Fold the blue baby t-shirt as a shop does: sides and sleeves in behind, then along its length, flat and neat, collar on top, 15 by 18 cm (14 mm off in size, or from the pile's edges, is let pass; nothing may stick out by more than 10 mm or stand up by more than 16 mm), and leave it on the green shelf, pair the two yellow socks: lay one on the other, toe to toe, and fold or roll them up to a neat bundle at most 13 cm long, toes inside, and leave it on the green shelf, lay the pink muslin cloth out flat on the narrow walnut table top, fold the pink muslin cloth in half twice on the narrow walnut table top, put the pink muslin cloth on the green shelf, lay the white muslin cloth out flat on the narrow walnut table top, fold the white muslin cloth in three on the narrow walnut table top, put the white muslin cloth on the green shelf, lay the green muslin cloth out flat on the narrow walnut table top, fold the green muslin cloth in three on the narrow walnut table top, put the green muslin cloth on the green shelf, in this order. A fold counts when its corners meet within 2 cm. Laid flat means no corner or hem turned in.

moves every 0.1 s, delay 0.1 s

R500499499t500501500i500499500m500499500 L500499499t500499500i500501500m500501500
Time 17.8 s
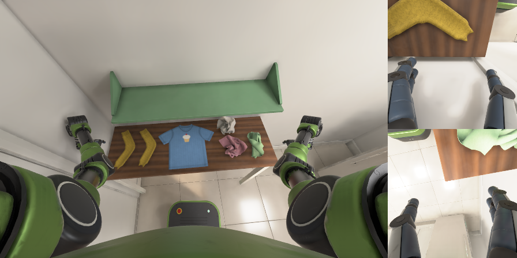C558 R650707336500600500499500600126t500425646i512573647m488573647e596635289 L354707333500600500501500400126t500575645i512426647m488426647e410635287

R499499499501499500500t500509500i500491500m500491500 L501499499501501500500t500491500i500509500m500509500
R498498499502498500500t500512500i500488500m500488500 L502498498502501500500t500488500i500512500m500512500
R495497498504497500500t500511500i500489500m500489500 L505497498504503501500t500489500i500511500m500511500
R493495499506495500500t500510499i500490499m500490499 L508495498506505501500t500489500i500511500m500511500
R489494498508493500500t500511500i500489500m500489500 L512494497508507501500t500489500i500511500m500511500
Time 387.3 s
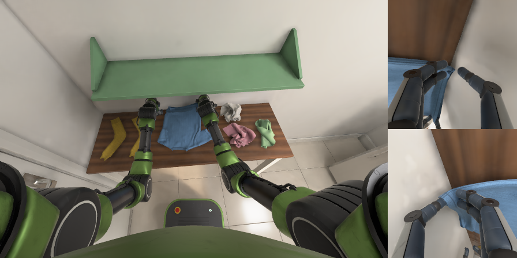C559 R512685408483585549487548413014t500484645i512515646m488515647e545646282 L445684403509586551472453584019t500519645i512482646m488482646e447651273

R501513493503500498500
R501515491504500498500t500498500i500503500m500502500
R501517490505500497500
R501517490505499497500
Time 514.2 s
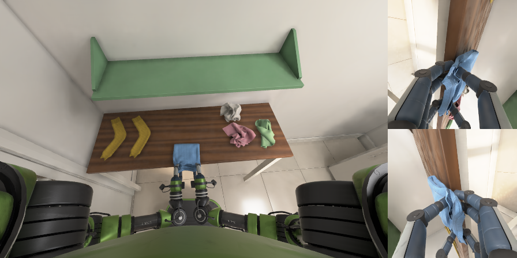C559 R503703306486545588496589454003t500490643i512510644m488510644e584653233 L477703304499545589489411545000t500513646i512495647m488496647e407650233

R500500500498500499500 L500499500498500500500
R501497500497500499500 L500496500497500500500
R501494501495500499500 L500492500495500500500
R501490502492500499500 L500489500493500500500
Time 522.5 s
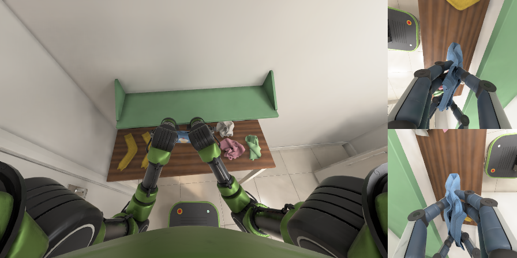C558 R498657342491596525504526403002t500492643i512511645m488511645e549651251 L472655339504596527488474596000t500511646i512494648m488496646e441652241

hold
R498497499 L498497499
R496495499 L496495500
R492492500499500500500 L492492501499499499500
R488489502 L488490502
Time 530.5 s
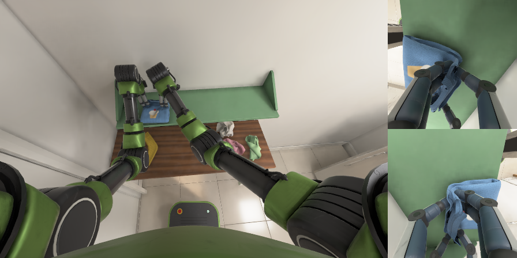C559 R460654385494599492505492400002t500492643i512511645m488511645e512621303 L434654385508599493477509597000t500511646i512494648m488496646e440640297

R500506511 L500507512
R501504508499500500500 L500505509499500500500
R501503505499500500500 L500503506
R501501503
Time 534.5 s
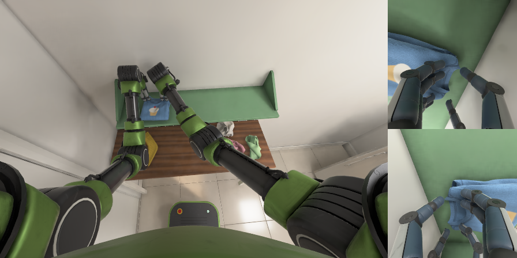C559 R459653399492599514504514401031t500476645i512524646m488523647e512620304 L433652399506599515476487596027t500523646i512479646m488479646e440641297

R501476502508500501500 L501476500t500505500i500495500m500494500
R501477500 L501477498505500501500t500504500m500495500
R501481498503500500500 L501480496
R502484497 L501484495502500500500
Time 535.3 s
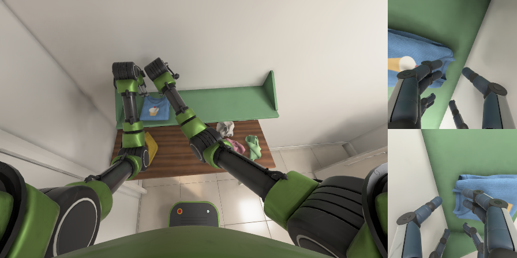C559 R459643400491597521504522402037t500472645i512527646m488526647e512621303 L433642398505597523476479595037t500527646i512474647m488474646e440641297

R501498498
hold
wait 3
R503498495501500500500t500496500i500504500m500505500 L502499494t500508500i500492500m500492500
R504498490 L503498490500499500500t500517500i500483500m500483500
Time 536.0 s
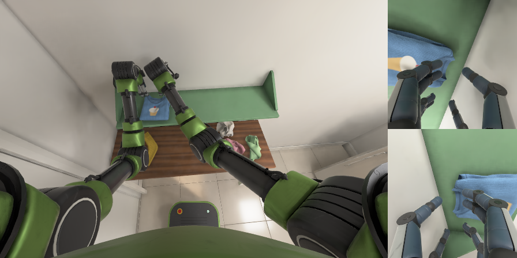C559 R459642399491597522504522403038t500472645i512527646m488527647e512621303 L433642398505597523476479595039t500528646i512473647m488473647e440641297

R506497482502501501500i500504500 L504498481500498500500t500517500i500483500m500483500
R508497474 L505497474
R511496466503502501500 L506497464500497499500
R515496458503502501500 L507496458500496499500
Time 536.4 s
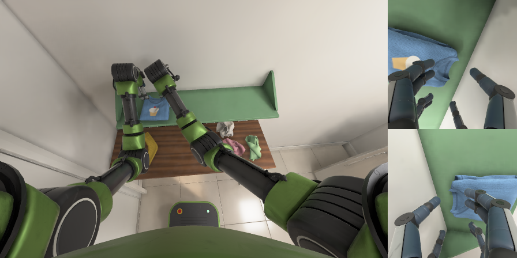C559 R460642394491597523503524403045t500468645i512531647m488531647e513627298 L434642392505597523475479594070t500544646i512457647m488457647e441644292

R519496452503503501500 L508498451500495499500
R523497448504503501500 L508498447499495499500
R526498447504503501500 L509499446499495499500
R529499448504503500500 L509499446499494499500
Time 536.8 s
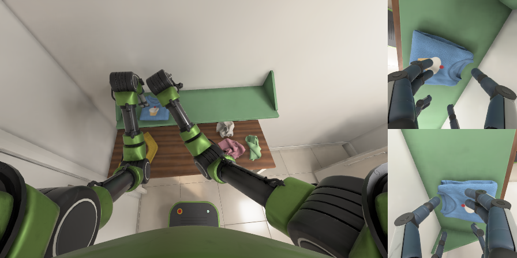C559 R466641380490596528500528404046t500468645i512531647m488531647e518638287 L436641378505597523470479593072t500545646i512456647m488456647e442649283

R532500449504503500500 L509501448498494499500
R535502451505504500500 L509502450497493498500
R539504452505504500500 L509504452497493498500
R542506454505504500500 L509506453497493498500
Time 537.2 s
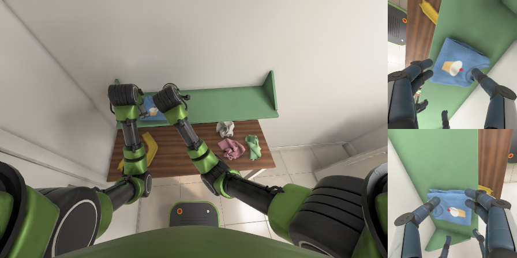C559 R475641365491594533496533406046t500468645i512531647m488531647e526647275 L438642362505597522463481591072t500545646i512456647m488456647e444654272

R545507456505504500500 L509509455497493498500
R547509458506505500500 L508511457496492499500
R547510460506505500500 L508514460496492499500
R545512463505504501500 L508516464496492499500
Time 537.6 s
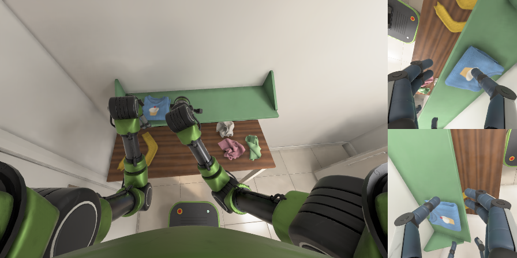C559 R489643351492591540492539408046t500468645i512531647m488531647e538655261 L440645348505598520455485588072t500545646i512456647m488456647e445656261

R542516468504504501500 L507521469496491499500
R537519473504503501500 L507525474496490500500
R532521478503503501500 L506527480497491500500
R526521483 L505526485497492501500
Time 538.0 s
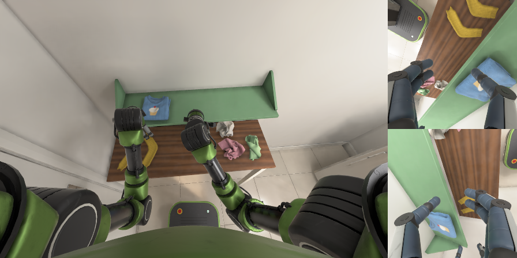C558 R499642343492589545488544411046t500468645i512531647m488531647e549652250 L440645340504599517446488583072t500545646i512456647m488456647e443652252

R519517487501502501500 L503521489498494501500
R513513491 L502516492
R508508494501501500500 L501510495499497500500
hold
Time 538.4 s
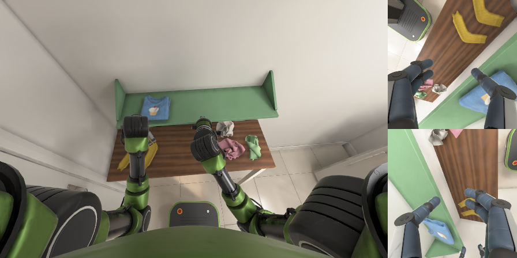C558 R505647340492588546486545412046t500468645i512531647m488531647e555652243 L440652337502599515441490580072t500545646i512456647m488456647e443652247

hold
L501500499500500500500
hold
hold
hold
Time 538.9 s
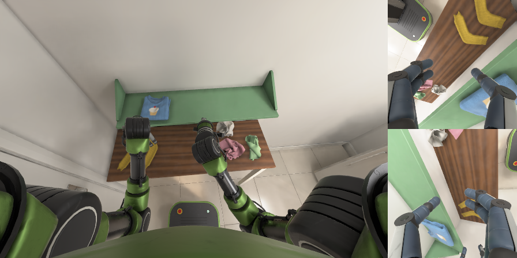C558 R506648339492588546486545412046t500468645i512531647m488531647e556652242 L441653336502599514440490579072t500545646i512456647m488456647e443652247

hold
R499499499 L499499499
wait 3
R500500499
hold
hold
B500500503
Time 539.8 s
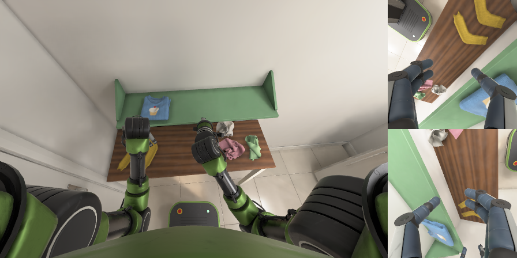C558 R506648339492588546486545412046t500468645i512531647m488531647e555652242 L441653337502599514440490579072t500545646i512456647m488456647e443652247

B502500512
B504501526
L500500499 B506501539
B508502551
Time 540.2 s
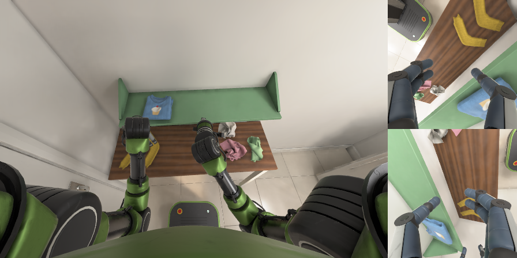C559 R504652339491588546488545412046t500468645i512531647m488531647e555656245 L439656334502599514438490578072t500545646i512456647m488456647e442656244

B510502561
B511502569
B511502574
B512503577
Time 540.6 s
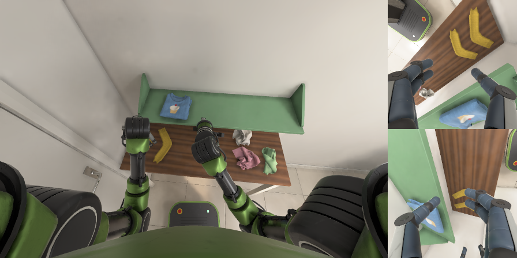C559 R500653340490588546490545411046t500468645i512531647m488531647e553656248 L435657334502599514436490576072t500545646i512456647m488456647e441656243

B512503578
B511502575
B510502570
B510502563
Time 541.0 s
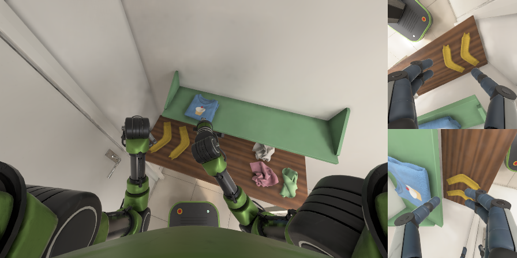C559 R501651340491588546489545411046t500468645i512531647m488531647e554655246 L436656335502599514437490577072t500545646i512456647m488456647e441655244

B508502554
B506501542
B504501529
B503500515
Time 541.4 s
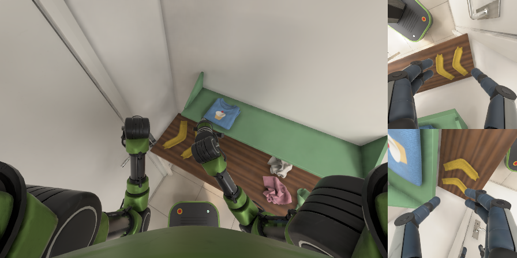C559 R502651340492588546488545412046t500468645i512531647m488531647e554654245 L437656336502599514438490578072t500545646i512456647m488456647e441655246

hold
hold
hold
hold
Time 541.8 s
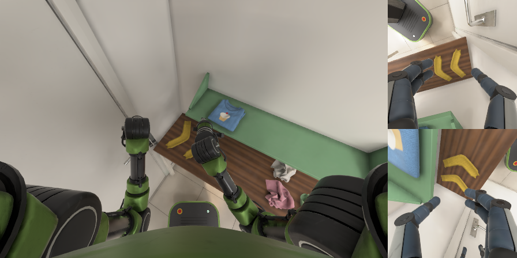C559 R508652339493588546486545412046t500468645i512531647m488531647e558655242 L443656336503599514440490580072t500545646i512456647m488456647e445655246

hold
hold
R500501499 L500501499
R500504499e500504500 L500503499e500504500
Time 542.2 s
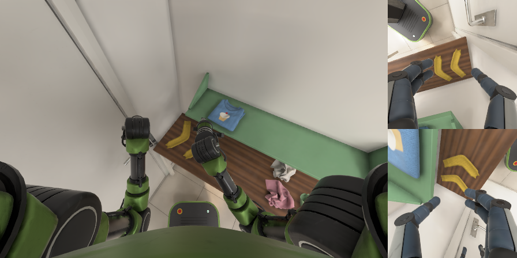C558 R504651340493588546486545412046t500468645i512531647m488531647e554654243 L439656337502599514440490579072t500545646i512456647m488456647e441655247

R501508498e500509500 L501508498e500509500
R501513498e499515501 L501513498e500515501
R500518499e499520501 L500519499e500520501
R500524499e500524500 L500524499e500524500
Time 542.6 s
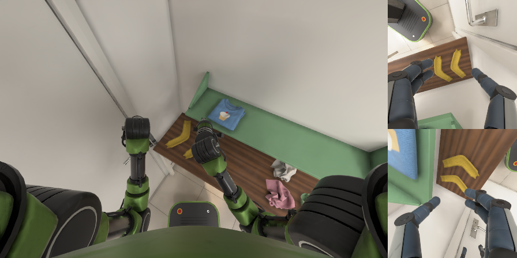C558 R505652340493588546486545412046t500468645i512531647m488531647e554657243 L440657337502599514440490579072t500545646i512456647m488456647e441657247

R500529499e501527499 L500529499e500527498
R500534499e502528497 L500534499e500528496
R500532499e502528498 L500532499e500529497
R500530499e501528499 L500530499e500528499
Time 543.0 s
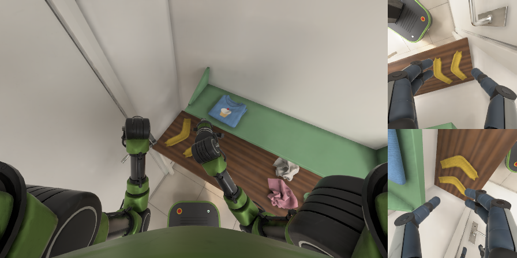C559 R510656335492588546486545412046t500468645i512531647m488531647e561658237 L445660332502599514440490579072t500545646i512456647m488456647e447658241

R501527499e500528500 L500527498e500528500
R501527499e500528500 L501527499e500528500
R501528499e500528500 L501528499e500528500
R500527498e500528500 L501527499e500528501
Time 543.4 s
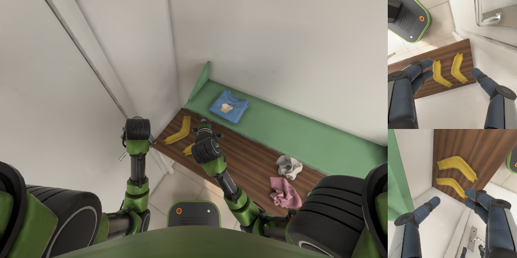C558 R507655340492588546486545412046t500468645i512531647m488531647e558658242 L442660337502599514440490579072t500545646i512456647m488456647e444658246

R500528498e500528500 L500528499e500528500
R500527498e500528500 L500527498e500528500
R500527499e499528501 L500527499e500528501
R500528499e500528500 L500528499e500528500
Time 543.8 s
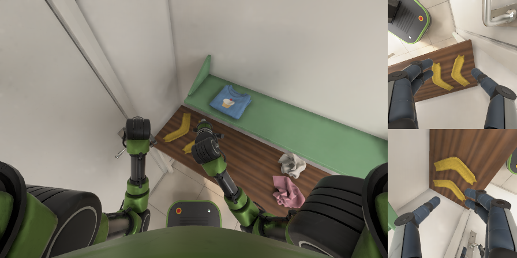C559 R506658335493588546485545412046t500468645i512531647m488531647e556661237 L441662333503599514440490580072t500545646i512456647m488456647e442661242

R500527499e500528500 L500527499e500528501
R500527499e500528500 L500527499e500528501
R501528499e500528500 L500528499e500528500
R501527499e500528500 L500527499e500528500
